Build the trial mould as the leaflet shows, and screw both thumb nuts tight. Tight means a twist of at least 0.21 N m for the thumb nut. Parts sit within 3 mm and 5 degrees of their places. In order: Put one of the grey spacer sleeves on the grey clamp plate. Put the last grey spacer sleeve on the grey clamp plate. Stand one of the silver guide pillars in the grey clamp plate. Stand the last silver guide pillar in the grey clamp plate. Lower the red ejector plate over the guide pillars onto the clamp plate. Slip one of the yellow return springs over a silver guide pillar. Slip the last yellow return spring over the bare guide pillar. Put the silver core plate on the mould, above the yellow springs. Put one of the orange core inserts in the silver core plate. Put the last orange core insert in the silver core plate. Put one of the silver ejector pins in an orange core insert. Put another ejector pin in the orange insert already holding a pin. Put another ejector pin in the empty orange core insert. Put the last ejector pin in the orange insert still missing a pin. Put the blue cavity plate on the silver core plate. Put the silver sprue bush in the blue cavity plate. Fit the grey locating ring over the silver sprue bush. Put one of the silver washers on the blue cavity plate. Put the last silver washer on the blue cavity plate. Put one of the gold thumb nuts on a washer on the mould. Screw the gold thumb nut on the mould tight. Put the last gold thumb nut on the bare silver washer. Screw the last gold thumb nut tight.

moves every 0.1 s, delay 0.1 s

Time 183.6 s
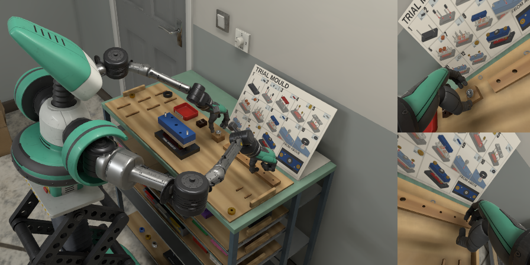C537 R559766539500600500592500540011t517529606i517565607m506543574r490540566l478539559e496708454 L523763603500600500420500439038t515480625i524427625m506427625r490460566l478461559e423697615

hold
hold
hold
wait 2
L500505500t500496500i500504500m500504500
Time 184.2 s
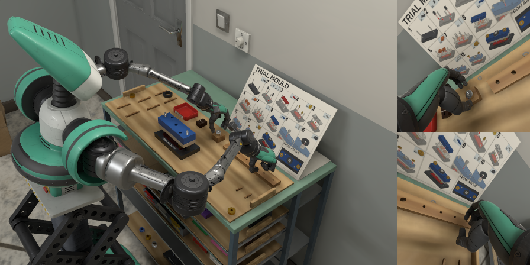C537 R559766540500600500592500540011t517528606i517565607m506543574r490540566l478539559e496708454 L523763603500600500421500439038t515480625i524427625m506427625r490460566l478461559e424697615

L500510499499500500500t500495500i500505500m500505500
L500512499t500495500i500505500m500505500
L500509499t500495500i500505500m500505500
L500505500t500495500i500505500m500505500
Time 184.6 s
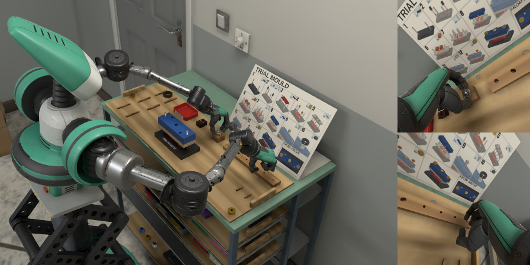C537 R559766540500600500592500540011t517528606i517565607m506543574r490540566l478539559e496708454 L523767603500600499421500439028t515475625i524432625m506432625r490460566l478461559e424699615

L500502500t500495500i500505500m500505500
Lt500495500i500505500m500505500
Lt500500499i500505500m500505500
Lt500501500i500505500m500501500
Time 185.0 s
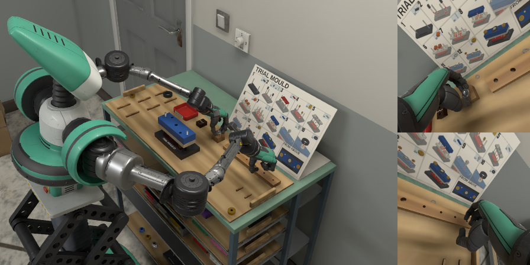C537 R559766540500600500592500540011t517528606i517565607m506543574r490540566l478539559e496708454 L523767603500600499420500439019t515471625i524437626m506437626r490460566l478461559e424700614

Lt500494499i500502499m500502499
Lt501487497i499502498m500503498r500499498l501499498
Lt502481495i499504498m500506497r500500497
Lt502484495i499506498l501499497
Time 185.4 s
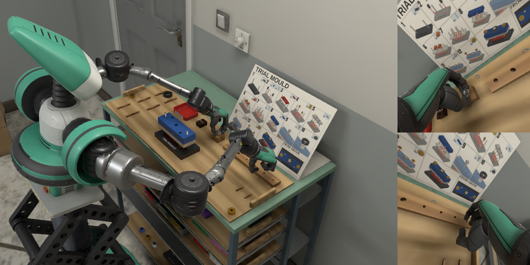C537 R559766540500600500592500540011t517528606i517565607m506543574r490540566l478539559e496708454 L523768603500600499420500439017t515470624i524438625m506438625r490460565l479461558e424700614

Lt501485496m500507497r500500497
L500498500t501486496r500500497l500500498
L500492500r500500497l500500498
L499483500
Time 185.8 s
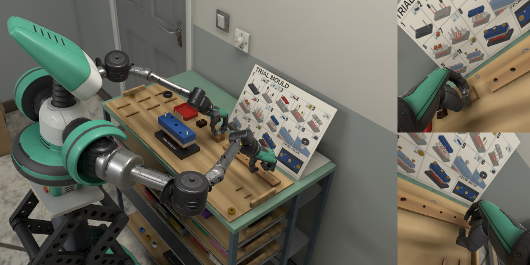C537 R559766540500600500592500540011t517528606i517565607m506543574r490540566l478539559e496708454 L523767603500600499421500439017t515470624i524438625m507438625r490460561l479460555e424700614

L493471499r500500497l500499498
L485462497e487475512
L470462495e480470519
L456468493m499507497r500499498l500499498e473471524
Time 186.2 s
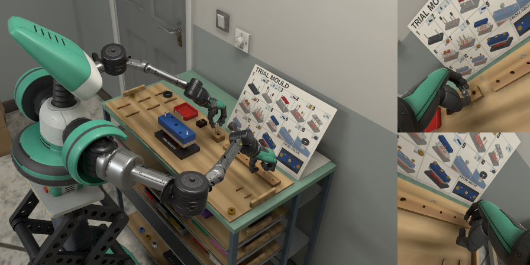C537 R559766540500600500592500540011t517528606i517565607m506543574r490540566l478539559e496708454 L521757602501600499420500439017t515470624i524438625m507438625r490460559l479459553e422694617

L448473491
L447473491
L447477490500500501500r499499499l500500499
L448483490e468482516
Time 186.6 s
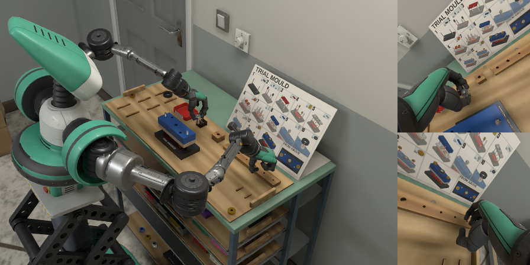C537 R559766540500600500592500540011t517528606i517565607m506543574r490540566l478539559e497708454 L499744599501600499421501439016t515470624i524438625m506438625r490459557l478458551e409683628

L454491491e474488512
L464498493r500498499e480493509
L477502496e488499506
L488502498
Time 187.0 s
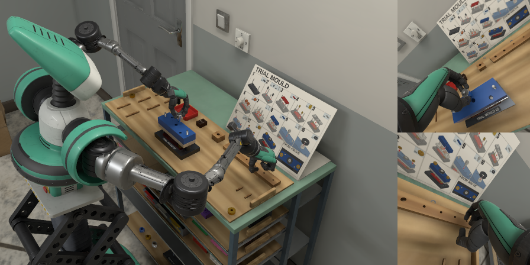C537 R559766540500600500592500540011t517528606i517565607m506543574r490540566l478539559e496708454 L482741595501600499421501439016t515470624i524438625m506438625r490457556l478458551e397678634

L495501499
hold
hold
hold
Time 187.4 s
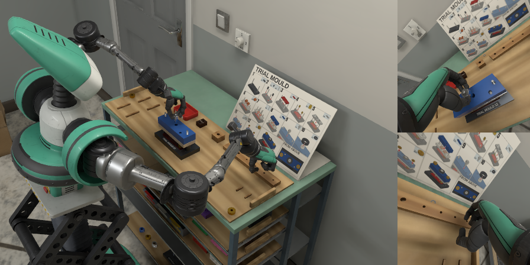C537 R559766540500600500592500540011t517528606i517565607m506543574r490540566l478539559e497708454 L480741595500600499421500439016t515470624i524438625m506438625r490457555l478458551e396678635

hold
hold
L500499500
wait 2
L500501500
L500503499
L500505498
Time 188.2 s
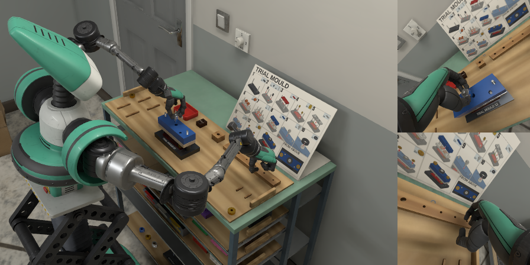C537 R559766540500600500592500540011t517528606i517565607m506543574r490540566l478539559e497708454 L480741595500600499421500439016t515470624i524438625m506438625r490457555l478458551e396678635

L500505498
L500505500
L500504501
L500504501
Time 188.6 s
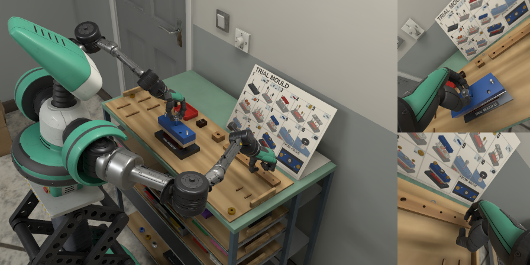C537 R559766540500600500592500540011t517528606i517565607m506543574r490540566l478539559e497708454 L481744594500600499421500439016t515470624i524438625m506438625r490457555l478458551e397679634

L500503500
L500504500
L499505500
L499506500
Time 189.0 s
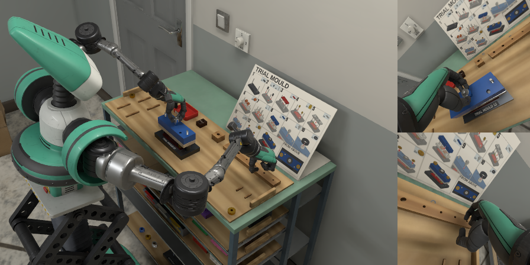C537 R559766540500600500592500540011t517528606i517565607m506543574r490540566l478539559e497708454 L481745595500600499421500439016t515470624i524438625m506438625r490457555l478458551e397680635

L499506500
L500506500
L500505500
L500505500
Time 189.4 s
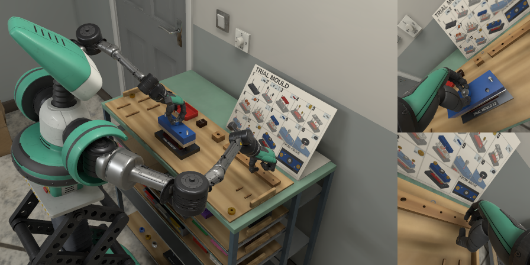C537 R559766540500600500592500540011t517528606i517565607m506543574r490540566l478539559e497708454 L480748595500600499421500439016t515470624i524438625m506438625r490457555l478458551e397682635

L500505500
L500504500
hold
L500499500
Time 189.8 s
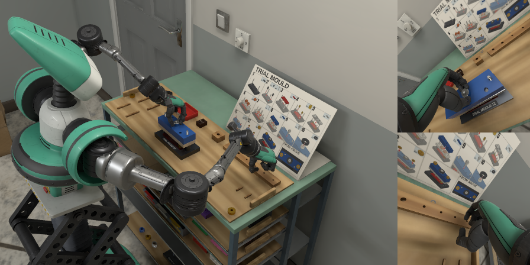C537 R559766540500600500592500540011t517528606i517565607m506543574r490540566l478539559e497708454 L481750595500600499421500439016t515470624i524438625m506438625r490457555l478458551e398682635

Li498507498
hold
hold
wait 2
L500501500t501490497i499505498m500505498
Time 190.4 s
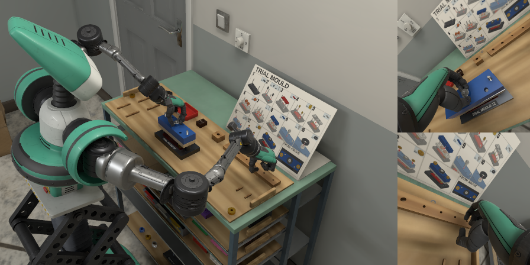C537 R559766540500600500592500540011t517528606i517565607m506543574r490540566l478539559e497708454 L481750595500600499421500439016t515470624i523438625m506438625r490457555l478458551e398682635

Lt500497500i500501500m500501500
Lt500501500i500499500m500499500
L499499500t500501500i500498500m500498500
L499494500t500502500i500498500m500498500
L499488502t500502500i500498500m500498500
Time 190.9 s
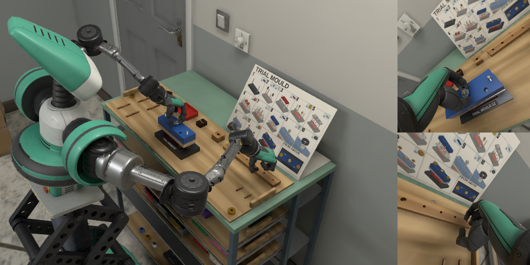C537 R559766540500600500592500540011t517528606i517565607m506543574r490540566l478539559e497708454 L480750595500600499421500439020t515471625i524437625m506436625r490457555l478458551e398683635

L498480511t500506500i500494500m500494500r500501502l500501501
L496477524t500511500i500488500m500489500r500502504l500501504
L493482539500501500500t500515500i500484500m500484500r500503505l500501503
L491492549t500513500i500486500m500487500r500502506l501501505e465502514
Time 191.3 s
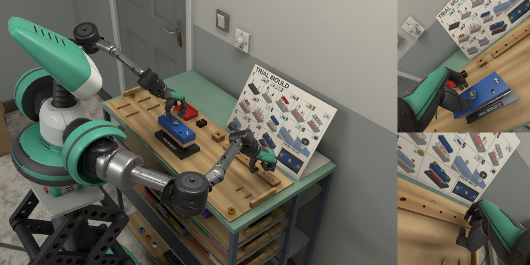C537 R559766540500600500592500540011t517528606i517565607m506543574r490540566l478539559e497708454 L480743599500600499421500439032t515477625i524430625m506430625r490458557l478459552e393681637

L490502554500501500500i500492500m500492500r500501503
L491507554500501500500r500500502l500500503
L491513553501502500500r500500502l500500502
L491516552
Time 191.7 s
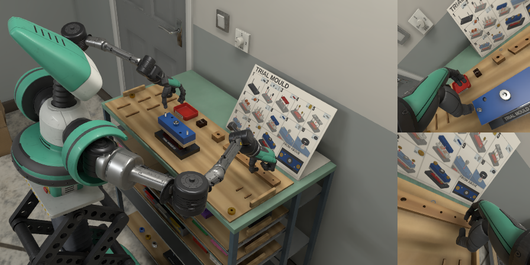C537 R559766540500600500592500540011t517528606i517565607m506543574r490540566l478539559e497708454 L476743620500600499420500441057t515489625i524417625m506417625r490460562l478460557e379684642

L491518551500501500500r500500502e477512505
L491518551500501500500r500500502l501500501e480510504
L491518551e484510503
L491519551500501500500
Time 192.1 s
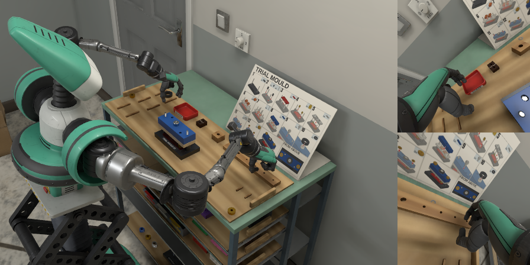C537 R559765540500600500592500540011t517528606i517565607m506543574r490540566l478539559e496708454 L473750641500600499418500442058t515490625i524417625m506417625r490460565l478460558e370689645

L491519551500501500500l500501501
L491519551500502500500
L491518551
L491518551501501499500e499507501
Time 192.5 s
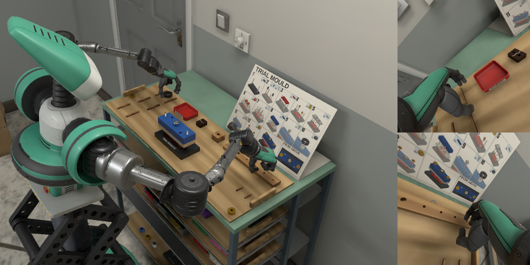C537 R559766540500600500592500540011t517528606i517565607m506543574r490540566l478539559e496708454 L469758662499600499417499444058t515490625i524417625m506417625r490460566l479461560e365694646

L491519549501501499500
L492518546
L495517533500501500500
L497516519
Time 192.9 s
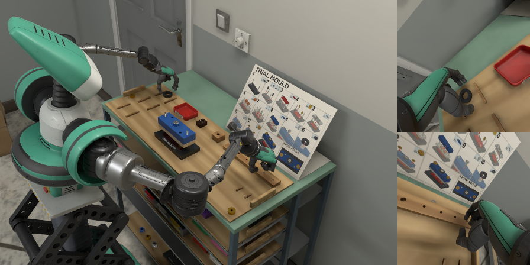C537 R559766540500600500592500540011t517528606i517565607m506543574r490540566l478539559e497708454 L466765683500600500416500445058t515490625i524417625m506417625r490460566l479461560e366698647

L499510507
L499503502
hold
hold
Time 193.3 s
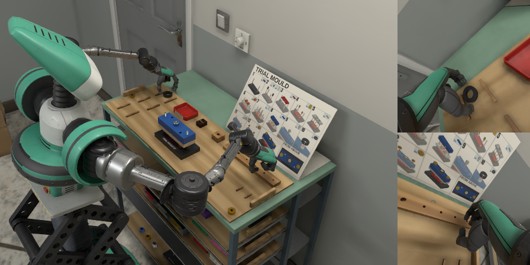C537 R559766540500600500592500540011t517528606i517565607m506543574r490540566l478539559e497708454 L465770688500600500416499446058t515490625i524417625m506417625r490460566l479461560e368700647

hold
hold
hold
L501505499t500495500i500505500m500505500
L502510498500500499500
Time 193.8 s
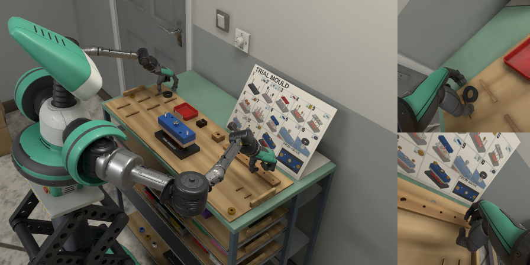C537 R559766540500600500592500540011t517528606i517565607m506543574r490540566l478539559e497708454 L465770688500600500416500446058t515490625i524417625m506417625r490460566l479461560e367700647

L502512498i500505500m500505500
L501509499t500496500i500505500m500505500
L500505500t500496500i500505500m500505500
Lt500496500i500505500m500505500
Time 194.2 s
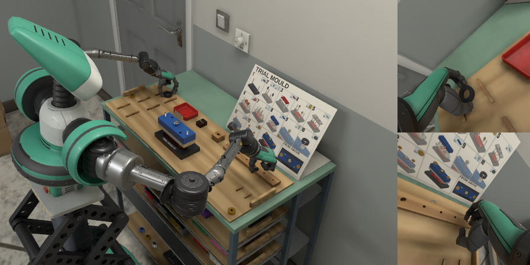C537 R559766540500600500592500540011t517528606i517565607m506543574r490540566l478539559e497708454 L466774687501600500416500446046t515485625i524424625m506424625r490460566l479461560e368702647

L499501500t500496500i500505500m500505500
Lt500495500i500505500m500505500
Lt500500499i500505500m501500500
Lt500496499i500502499m500502499
Lt500491499i500503499m500503499r500500498l500499498
Lt501486498i499504499m500505499r500500497l501500497
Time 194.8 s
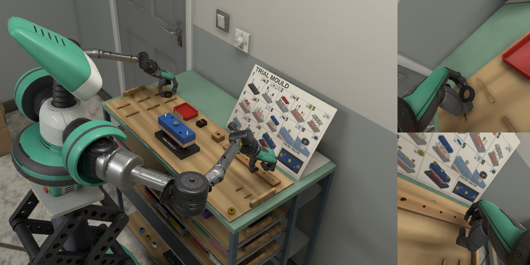C537 R559766540500600500592500540011t517528606i517565607m506543574r490540566l478539559e497708454 L466774687501600500416501446041t515484624i524429626m506428625r490460566l479461560e368702647

Li499505499m500505499l501499497
Lt501487498i499506499m500506499r500500497l501499497
L500499500r500500497
L500492499l500500498
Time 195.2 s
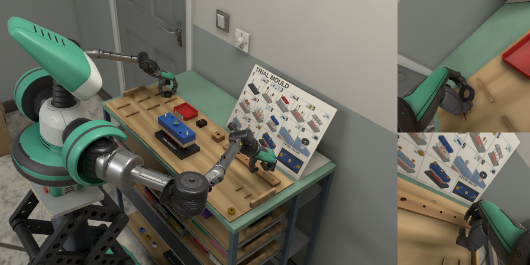C537 R559766540500600500592500540011t517528606i517565607m506543574r490540566l478539559e497708454 L465774687501600500416500446038t515482624i524429625m506428625r490460563l479460556e368702647

L501483496r500500497l500500498
L503475483
L505472468m500506498r500499497l500499498e492484499
L507474456
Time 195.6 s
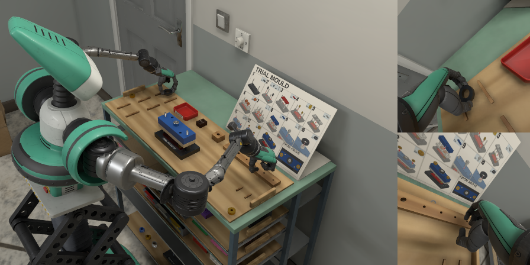C537 R559766540500600500592500540011t517528606i517565607m506543574r490540566l478539559e497708454 L466770686500600500416500446038t515482624i524429625m506428626r490460560l479460554e367700647

L509477450
L509482447r500499499l500499498
L509481447
L509481447e509487498
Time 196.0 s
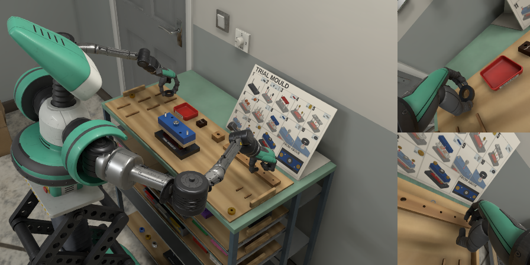C537 R559766540500600500592500540011t517528606i517565607m506543574r490540566l478539559e496708454 L469760668501600500416501446038t515482624i524429625m506428625r490459557l479459552e365695647

L509481447r499499499
L509481447
L509482447
Re500500499 L509481447e521486495
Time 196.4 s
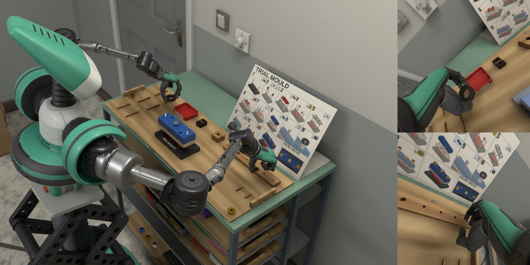C537 R559766540500600500592500540011t517528606i517565607m506543574r490540566l478539559e496708454 L473752643501600500416501446038t515482624i524429625m506428625r490458556l478458551e369690646

L509482447e525485493
L509484447e526485492
L509486446e529486490
L509492445
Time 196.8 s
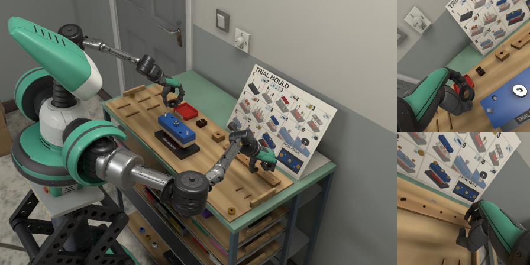C537 R559766540500600500592500540011t517528606i517565607m506543574r490540566l478539559e497708454 L476745622501600500416501446038t515482624i524429625m506428625r490458556l478458551e378685643

L508499447
L508501457
L506502467
L503502480
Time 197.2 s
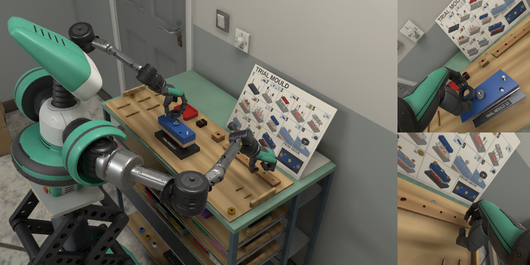C537 R559766540500600500592500540011t517528606i517565607m506543574r490540566l478539559e497708454 L480743601501600500416500446038t515482624i524429625m506428625r490458556l478458551e390682638

L501501489e508497495
L500500496e503496497
hold
hold
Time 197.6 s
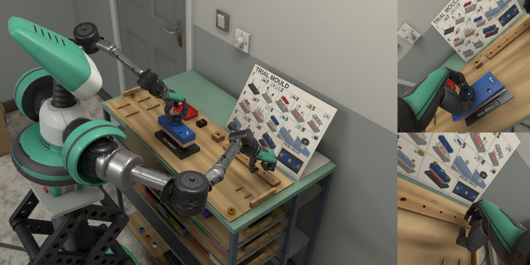C537 R559766540500600500592500540011t517528606i517565607m506543574r490540566l478539559e497708454 L481744595501600499416500446038t515482624i524429625m506428625r490458556l478458551e395681636

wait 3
L500499500
hold
hold
L499500499501500500500
L499502498
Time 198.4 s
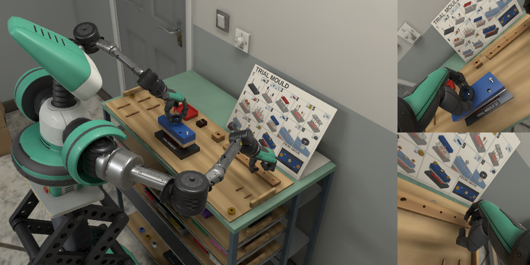C537 R559766540500600500592500540011t517528606i517565607m506543574r490540566l478539559e497708454 L481744595501600499416500446038t515482624i524429625m506428625r490458556l478458551e395681636

L499504497502500500500
L499505498
L500505500
L500505501
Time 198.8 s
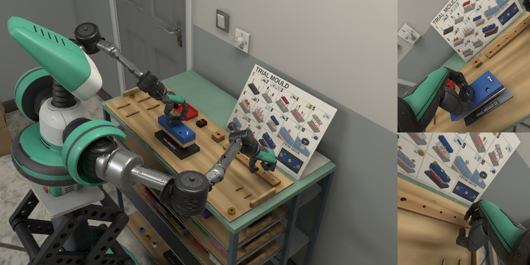C537 R559766540500600500592500540011t517528606i517565607m506543574r490540566l478539559e497708454 L481746594501600501416501446038t515482624i524429625m506428625r490458556l478458551e396681635

L500504501
L499503500
L499504500
L500505500
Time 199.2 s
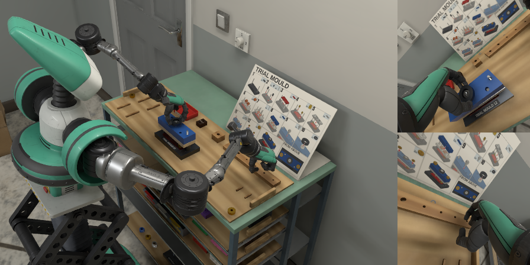C537 R559766540500600500592500540011t517528606i517565607m506543574r490540566l478539559e497708454 L481748595501600501416501446038t515482624i524429625m506428625r490458556l478458551e396682636

L500505500
L500505499
hold
hold
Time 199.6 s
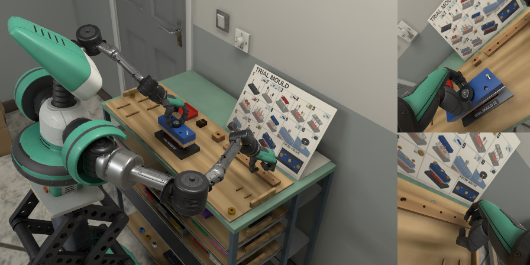C537 R559766540500600500592500540011t517528606i517565607m506543574r490540566l478539559e497708454 L481750595501600501416501446038t515482624i524429625m506428625r490458556l478458551e397683636

hold
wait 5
R496498510 Lt501491499i500505499m500505499r500499500
R492496523 L500501500t500498500i500501500m500501500r500499500
R486493538 L500500501t500501500i500499500m500499500r500501500
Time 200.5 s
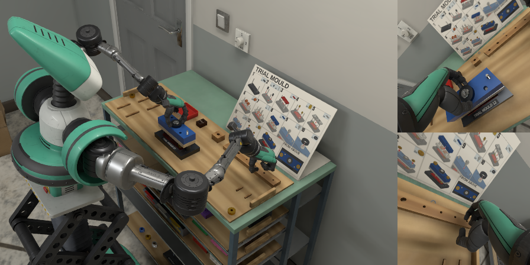C537 R559765541500600500592500539011t517528606i517565607m506543574r490540566l478539559e497708455 L481750595501600501416501446038t515482624i524429625m506428625r490458556l478458551e397683636

R483491547 L500499501t500501500i500498500m500498500r500501500
R481491552 L500496501t500502500i500498500m500498500
R481491553e510498541 L500492500t500502500i500497500m500497500
R481490553e508496544 L500487500t500505500i500493500m500493500r500500502l500501501
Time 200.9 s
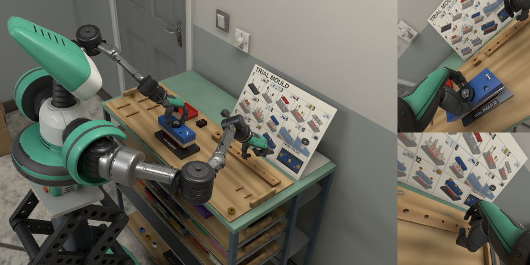C537 R552762558500600500592500540011t517528606i517565607m506543574r490540566l478539559e501709467 L481750595500600501416501446042t515484624i524427625m506426626r490458556l478458551e397683636

R481489553e505496545 L499485500t500504500r500500504l500502504
R481490552e502498546 L499489500t500501500r500501503l501503504
R481491552e499498547 Lr500501506l501501505
R481494552e496499548
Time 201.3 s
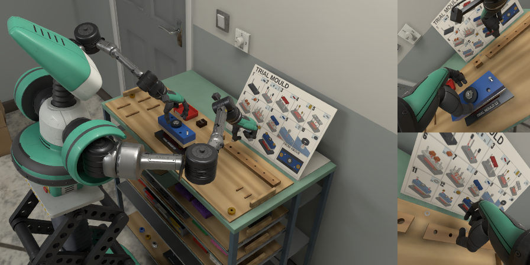C537 R545759580500600500592500539011t517528606i517565607m506543574r490540566l478539559e504707485 L481745595501600501416501446053t515488624i524421625m506420626r490459560l478460554e395681636

R482501548e494501547 Lr500500504l500500503
R488521532e494509531 L500499500r500500502l500501502
R495539514e495516515 Lr500500502l500500502
R499540502e497516504
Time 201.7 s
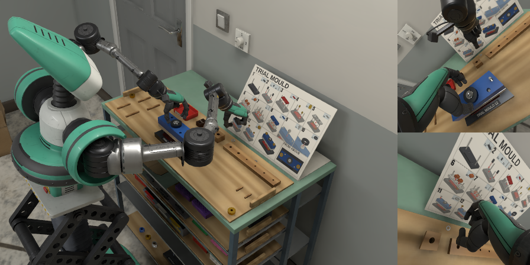C537 R538760599500600499592501540011t517528606i517566607m506543574r490540566l478539559e502708503 L481745595501600501416501446052t515487624i524420625m506419626r490459564l478461558e395681636

R500528499
R500515499
hold
hold
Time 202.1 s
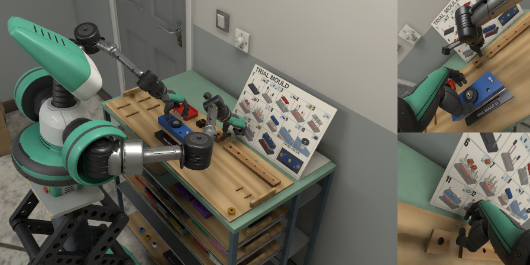C537 R538773599500600500592500540011t517528606i517566607m506543574r490540566l478539559e501713505 L481745595501600501416501446052t515487624i524420625m506419626r490460566l478461559e395681636

hold
hold
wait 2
R500507500500501499500
R500513499
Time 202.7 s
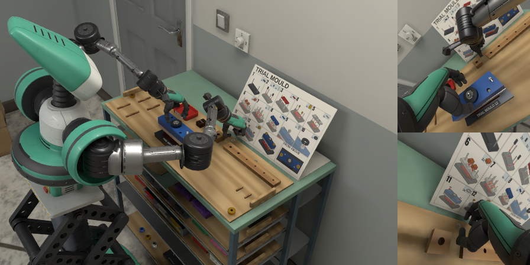C537 R538773599500600500592500540011t517528606i517566607m506543574r490540566l478539559e501713504 L481744595501600501416501446052t515487624i524420625m506419626r490460566l478461559e395681636

R500516499500501499500
R500513499
R500510500
R500506500
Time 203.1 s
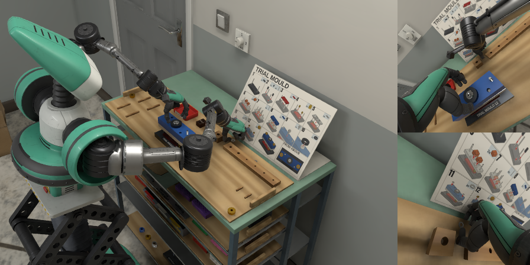C537 R538778599501600500592499538011t517528606i517566607m506543574r490540566l478539559e500716505 L481745595501600501416501446052t515487624i524420625m506419626r490460566l478461559e395681636

R500503500
hold
Ri500500501
hold
Rt500503501i500498501
Rt500505500i500495500
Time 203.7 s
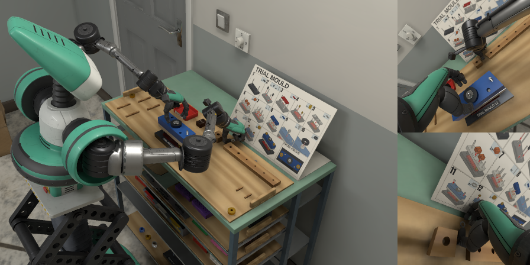C537 R538780599501600500592499538011t517528606i518565607m506543574r490540566l478539559e500716505 L481744595501600501416501446052t515487624i524420625m506419626r490460566l478461559e395681636

hold
Ri500495500
R500501499i500496500
Rt500501500i500496500
